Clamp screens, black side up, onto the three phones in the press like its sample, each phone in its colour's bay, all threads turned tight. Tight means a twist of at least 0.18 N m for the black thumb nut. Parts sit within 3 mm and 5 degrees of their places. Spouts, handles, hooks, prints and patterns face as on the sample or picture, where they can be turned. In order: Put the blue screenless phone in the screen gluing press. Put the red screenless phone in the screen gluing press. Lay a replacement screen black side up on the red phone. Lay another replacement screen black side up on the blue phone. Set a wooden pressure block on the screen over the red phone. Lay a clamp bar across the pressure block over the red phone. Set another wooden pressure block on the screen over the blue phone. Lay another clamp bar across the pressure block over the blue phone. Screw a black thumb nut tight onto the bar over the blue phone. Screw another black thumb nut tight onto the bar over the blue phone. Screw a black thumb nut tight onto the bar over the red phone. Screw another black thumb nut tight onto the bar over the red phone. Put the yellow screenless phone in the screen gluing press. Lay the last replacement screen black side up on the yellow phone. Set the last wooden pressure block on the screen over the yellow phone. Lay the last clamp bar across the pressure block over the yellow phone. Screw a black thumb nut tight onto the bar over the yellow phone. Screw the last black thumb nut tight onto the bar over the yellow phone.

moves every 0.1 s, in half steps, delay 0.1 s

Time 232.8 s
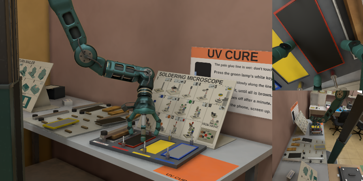C510 R512606586500600500504500600101t500442653i551530653m449529653e451527593

hold
R498490500
R498476502
R497460506500496500500
R492450515500490500500t500498500i501501500m498501500
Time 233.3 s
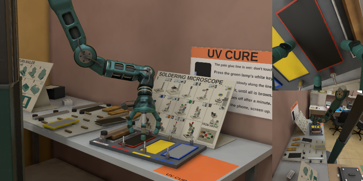C510 R512604586500600500504500600101t500442653i551530653m449529653e450527593

R476448539500482500500
R461452563500478500500
R445464587500474500500
R437476602500470500500
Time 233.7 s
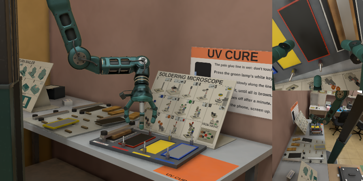C510 R508593594500600500493500600104t500440653i552530653m448530653e443529594

R433488606500468502500
R433496608500468502500
R433502608502470502500
R433506608502470500500
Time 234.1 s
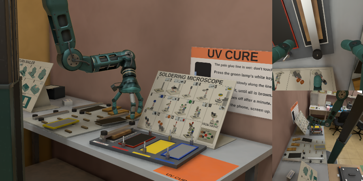C510 R493590618500600499469501595104t500440653i552530653m448530653e432531597

R433508608502470500500
R433512608500470502500
R439516601502472502500
R447522588502474502500
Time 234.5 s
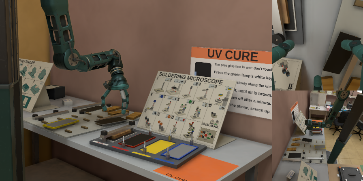C510 R479592639501600499450501586104t500440653i552530653m448530653e430531603

R458524571502478502500
R468524556502482502500
R478522537502488502500
R486518522500492500500
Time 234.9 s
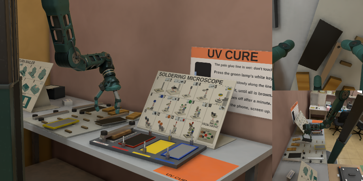C510 R471596652500600500438500579104t500440653i552530653m448530653e430530608

R493510511
hold
hold
hold
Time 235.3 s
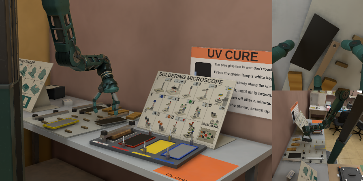C510 R469598655500600500435500576104t500440653i552530653m448530653e430529610

R508506497
R514514496
R514532498
R508546499
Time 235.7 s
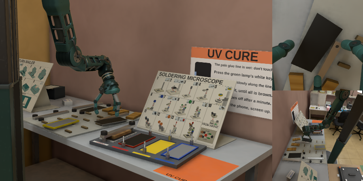C510 R471600655500600500435500576104t500440653i552530653m448530653e431529610

R504542500
R502530500502502500500
R502514498
R503506494500500500500
